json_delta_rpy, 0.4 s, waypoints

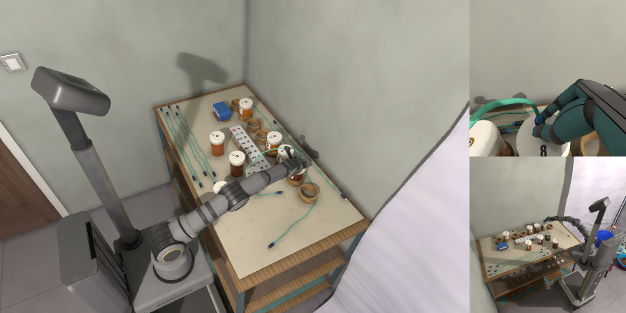R 747 207 159, 27 70 -66, 91 -42 -7, 3, tips 11 27 105, 13 47 106, 6 38 52. Base. Camera 58 -501 1187, 30 61 -73, 90 -43 0

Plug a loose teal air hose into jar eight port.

{"arm": {"position": {"x": -0.4, "y": -0.9, "z": -4.3}, "rotation": {"roll": -0.1, "pitch": 0.1, "yaw": 0.0}, "grip": 0.00, "thumb": {"thumb_x": 2.4, "thumb_y": 19.9, "thumb_z": -8.0}, "index": {"index_x": 3.0, "index_y": -19.0, "index_z": -8.0}, "middle": {"middle_x": 0.0, "middle_y": 0.0, "middle_z": 0.7}}, "base": {"forward": 0.1, "left": 0.0, "turn_left": 0.0}}
